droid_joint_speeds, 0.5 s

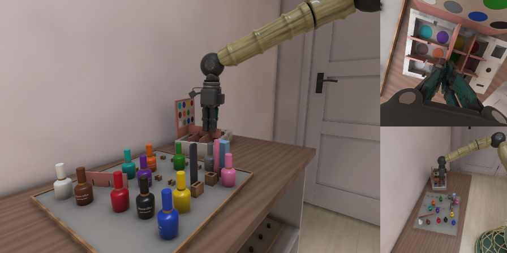R joints 150 55 10 92 -59 -64 8, 714 -616 85, 5 0 -100, 0 -100 0, 3. Torso joints 478. Camera 433 110 256, 44 -87 -21, -90 -44 -3

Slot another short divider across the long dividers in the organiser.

[-0.09, -0.04, 0.03, -0.06, 0.06, -0.06, -0.04, 1.00, 0.000]
